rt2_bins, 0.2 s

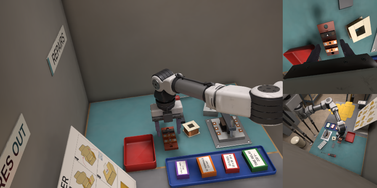R 786 -82 38, 0 0 -100, -100 0 0, 64. Base. Camera 846 821 785, 2 -85 -53, -99 6 -13

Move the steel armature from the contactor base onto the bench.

0 123 128 157 128 128 128 157 128 128 128
